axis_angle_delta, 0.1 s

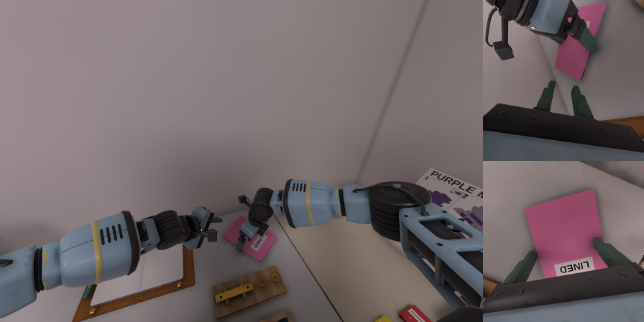R 588 -190 19, 23 13 -96, 57 -82 2, 109. L 605 -74 100, 44 -62 -65, -38 53 -76, 32. Base. Camera 170 -27 595, 83 -27 -49, -31 -95 0

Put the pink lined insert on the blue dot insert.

right position: 0.0 -0.2 -0.9; rotation: 0.57 0.77 0.30 1.7; gripper: 10.3
left position: 0.1 0.0 0.0; rotation: 0.34 0.94 -0.07 0.1
base: 0.0 0.0 0.0
